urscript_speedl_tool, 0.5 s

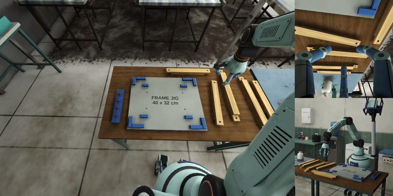R 430 499 403, 14 99 5, 42 -10 90, 70, tips 0 -43 146, 37 22 146, -37 22 146. Base. Camera 669, 0 87 48, 100 0 0

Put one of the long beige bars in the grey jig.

speedl(in_tool([-0.041, 0.033, 0.071, -0.03, 0.09, 0.68]), a=5)
rq_move(129)
set_thumb([0.000, 0.000, 0.000])
set_index([0.000, 0.000, 0.000])
set_middle([0.000, 0.000, 0.000])
set_base([0.000, 0.000, 0.000])
